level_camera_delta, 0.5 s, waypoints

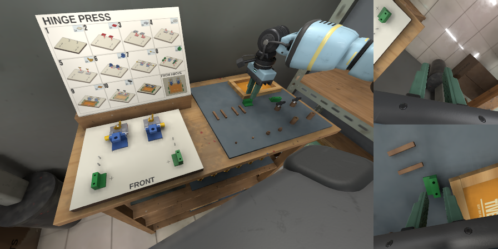R 278 359 503, 0 100 0, -20 0 98, 26. L -397 178 33, 0 100 0, -63 0 -78, 25. Base. Head -26 48. Camera 422, 0 74 67, 100 0 0

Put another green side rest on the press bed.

R499532499501500500500 L500500500 B500500500 E501500
